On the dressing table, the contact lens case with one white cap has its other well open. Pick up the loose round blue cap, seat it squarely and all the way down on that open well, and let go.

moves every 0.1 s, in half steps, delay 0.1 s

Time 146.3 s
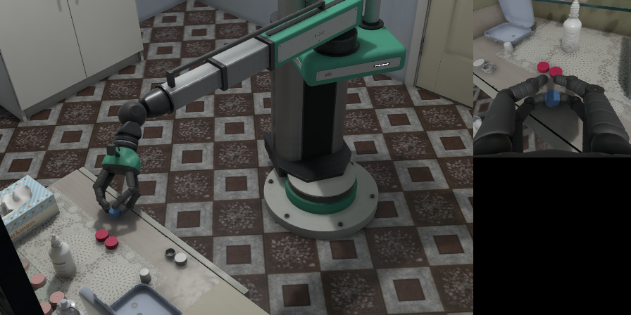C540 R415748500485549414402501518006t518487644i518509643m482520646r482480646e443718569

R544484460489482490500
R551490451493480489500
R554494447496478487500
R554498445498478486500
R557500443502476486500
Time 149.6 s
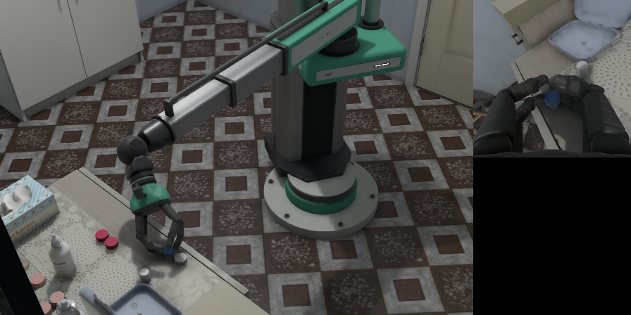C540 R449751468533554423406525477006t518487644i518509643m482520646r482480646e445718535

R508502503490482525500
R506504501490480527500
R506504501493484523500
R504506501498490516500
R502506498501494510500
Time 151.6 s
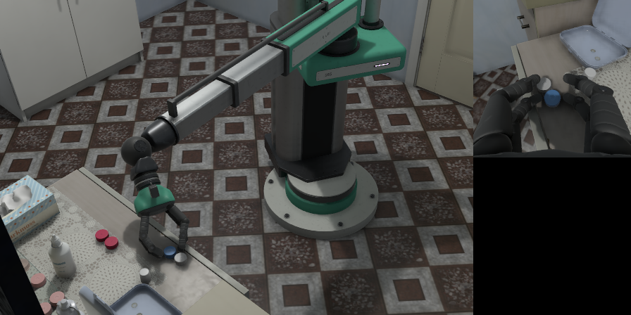C540 R451753469533557424408500460036t518474647i518526647m482526646r482474647e447718534

R500486500e500488500
R500472500e500474500
R500460500e500462502
R500448500e499456504
R500444500e499456506
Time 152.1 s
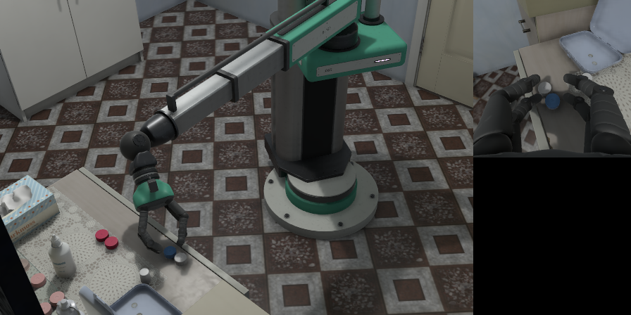C540 R451744469533556424408500460036t518474647i518526647m482526646r482474647e447710535

R500446500e499458504
R500450500e500458502
R500450500e500458502
R500452500e500458502
R500452500e500458500
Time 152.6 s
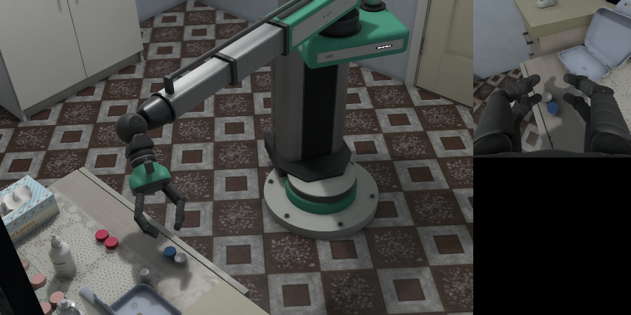C540 R451731469533555423408500460036t518474647i518526647m482526646r482474647e447698535

R500458500e500458498
R500470500e501464496
hold
hold
hold
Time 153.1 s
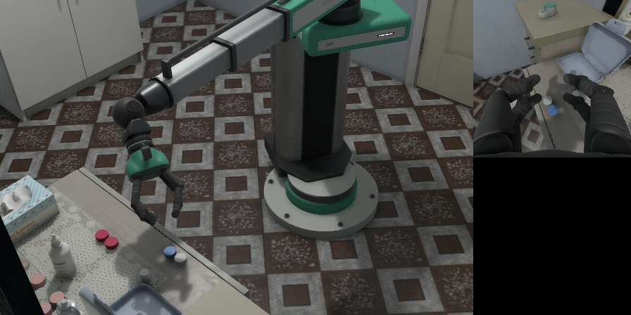C540 R451725469533557424408500460036t518474647i518526647m482526646r482474647e447690534

hold
hold
R504510501500488516500t500508500i500492500m500492500r500508500
R508520501499472534500t500512500i500488500m500488500r500512500
R512532502499458550500t500512500i500488500m500488500r500512500
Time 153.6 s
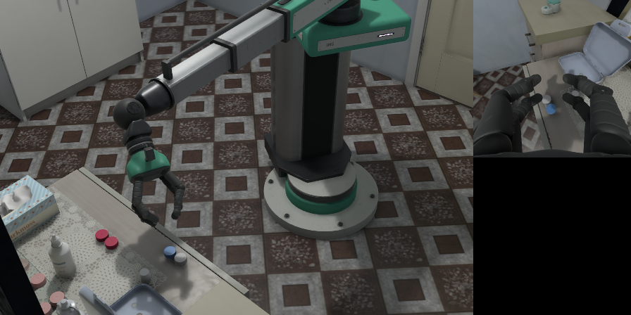C540 R451728469533560427414488451024t518480647i518521647m482521647r482479647e448690533

R514540502499444561500t500502499i500497499m500497499r500503499
R514544504501434567500t500505498i500492497m500492497r500508497
R511546508500426571500t500501500i500499500m500499500r500502500
R511544510502420569500t500505499i500494499m500494499r500506499
R507540509503418565500t500506498i500491497m500492497r500509497
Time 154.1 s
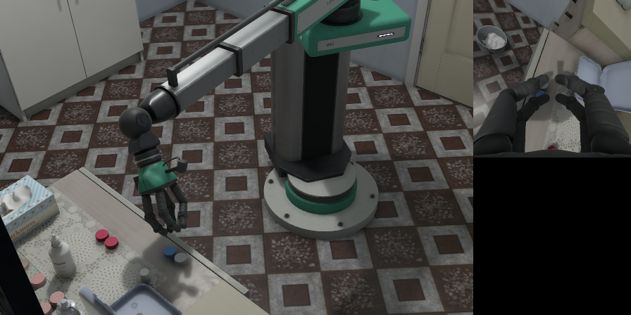C540 R455740471529580448481451415009t518488646i518512646m482513646r482488646e452690523

R501536510506414559500t500500501i500499501m500499501r500500501
R499534510508412556500t500499501i500500501m500500501r500500501
R495530509509410552500t500502499i500497499m500497499r500503499
R493526509512410546500t500499501i500503501m500502501r500498501
R489520507514408542500r500497501
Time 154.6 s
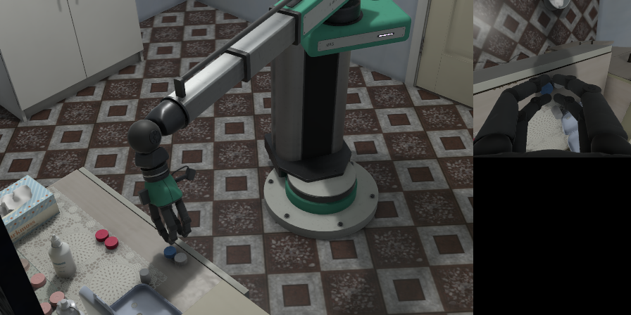C540 R454749475516595474572470437001t518491645i518507645m482508645r482492645e458690512

R487516504517406539500
R486512500522406533500
R486508496524408530500
R487502494527408524500
R487498492529408520500
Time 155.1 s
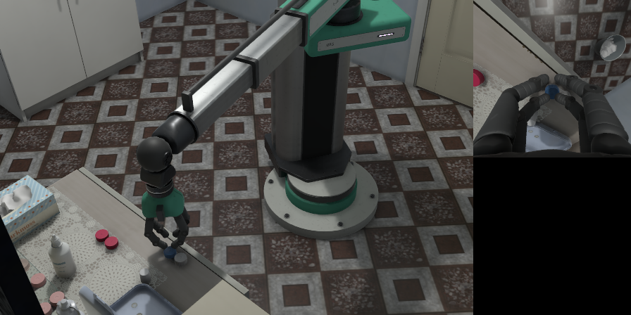C540 R449752476498600501598502517008t518488647i518512646m482511646r482488646e463690497

R490494488528416516500
R492492489527430512500
R495492491521448507500
R497494493516464504500
R498496498508480501500
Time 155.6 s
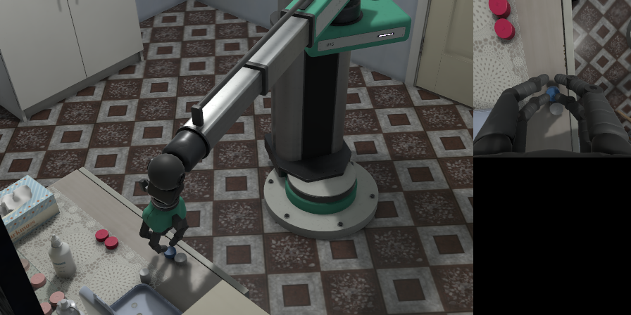C540 R447750474482597517569500572008t518488647i518512646m482512646r482488646e469690485

hold
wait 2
R500500498
R500502498
R500504500
R500506500
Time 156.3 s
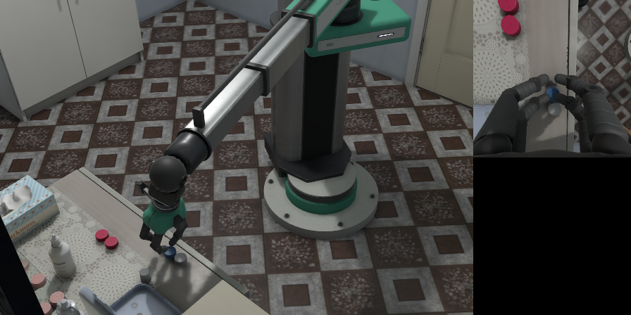C540 R447750473482597517569500573008t518488647i518512646m482512646r482488646e469691485

R500506500
R500508500
R500508500
R500508500
R500500500
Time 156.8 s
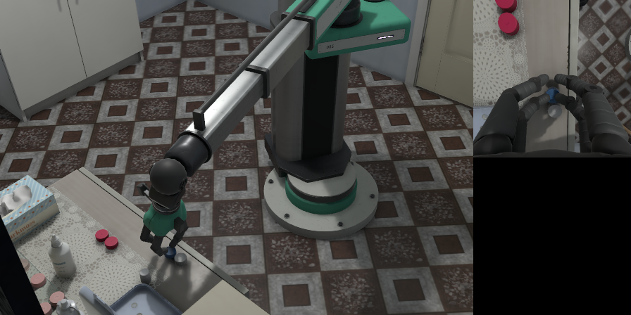C540 R447752474482597517569500573008t518488647i518512646m482511646r482488646e469693485

Rm500501501r500500501
hold
Rm500501501
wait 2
R500502500498500498500
R498504502497502495500
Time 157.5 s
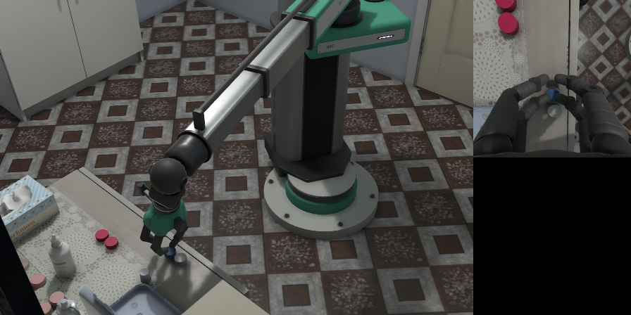C540 R447752473483597516569500572008t518488647i518512646m482511646r482488646e469692485

R500504502496516497500r500499501
R504502503500536500500m500502501
R505502505500556498500
R509502505500572498500
R512502504500586500500m500502502
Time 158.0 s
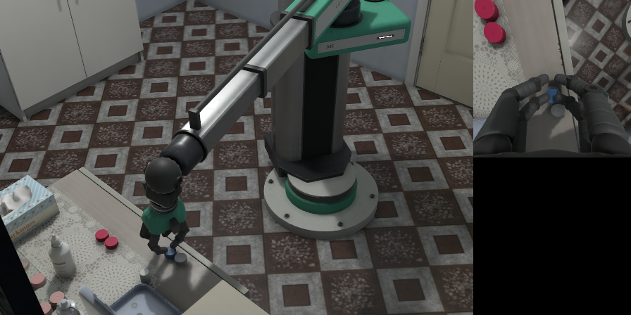C540 R448752475492598519592500540008t518488647i518512646m482511646r482488646e465692485

R514502502500594500500
R514502500500596498500
R512502498500596498500m500503502
R513502494500596500500
R513502492500596500500
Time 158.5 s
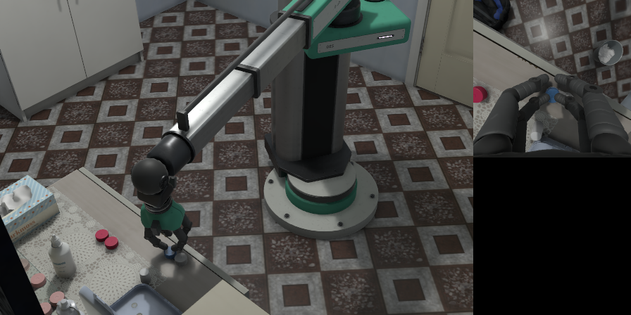C540 R452752475508598518592500461008t518488647i518512646m482511646r482488646e459692485

R512504490500596500500m500504502
R510504489500596498500
R506502487500596498500
R504502484500596498500m500505502
R503502482500596498500r500499502
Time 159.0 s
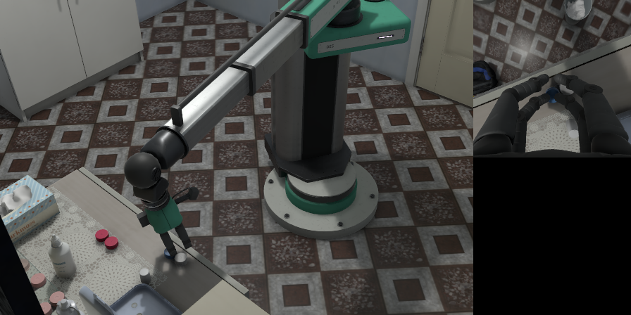C540 R455752472517598504526500403008t518488647i518512646m482511646r482488646e457692491

R500504484500596500500
R498504484500596500500
R494502483500596498500
R490502482500596498500
R488504484500596500500r500497502
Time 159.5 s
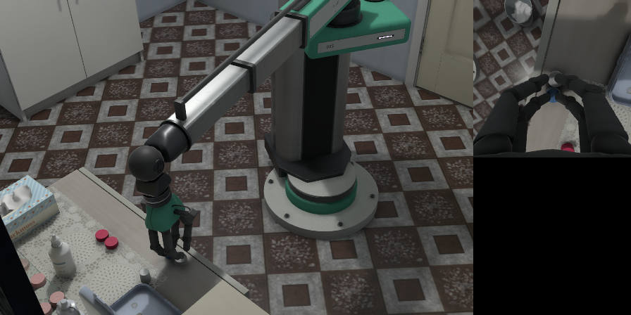C540 R454753467512599489433500426008t518488647i518512646m482512647r482489647e459692495

R488504488500596500500
R485504492500596500500
R483504494500596500500
R482504497500598500500r500496502
R482504499500596498500
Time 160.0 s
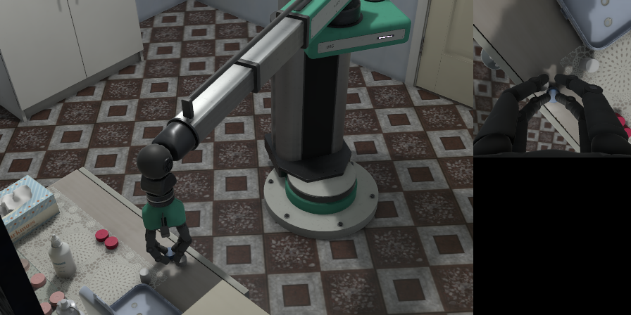C540 R450753465498599485400500508008t518488647i518512646m482512647r482489647e463692495

R481504503500596498500r500495502
R483504506502596498500
R485504508502596498500
R488502510500588500500r500495502
R492502511497576504500
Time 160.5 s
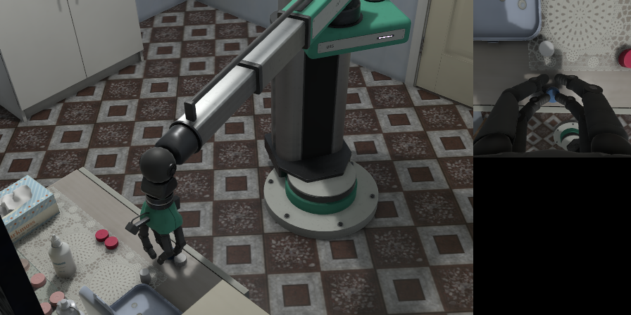C540 R446753467491599493437500578008t518488647i518512646m482512646r482489646e464692493

R497498510494558515500
R503490507488540529500
R506490503491522523500r500495502
R502494502497508510500
Rm500499500r500501500
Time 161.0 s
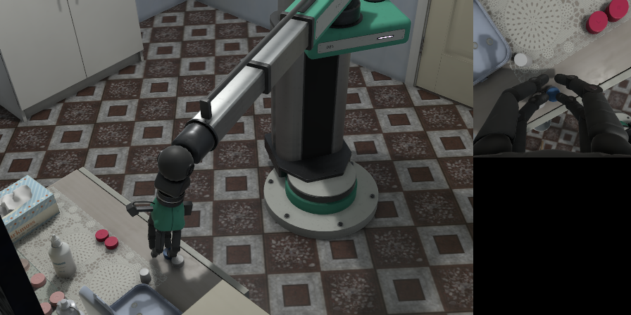C540 R446752469474596493473500596008t518488647i518512646m482515648r482484648e473692495

Rm500497499r500503499
R502498500500500502500t500497499i500503500m500500498r500501498
R502496500497500508500t500489500i500511501m500509499r500491499
R504492503496500514500t500481500i500519500m500518499r500482499
R509486507495500522500t500482500i500518500m500518500r500482500
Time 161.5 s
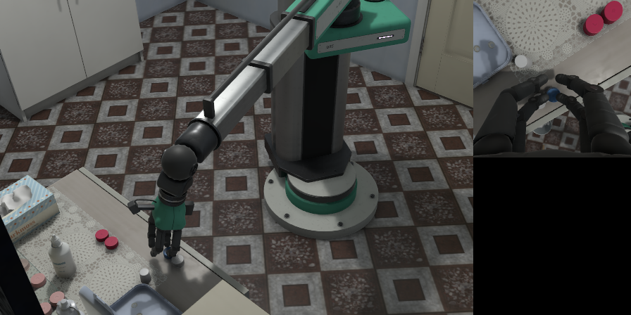C540 R446751469470595492473500596020t518482647i518517647m482518647r482482647e477692496

R515478510492498529500t500489500
R520468517489498533500
R521462523489498535500
R526458528489498535500
R527454534489498535500
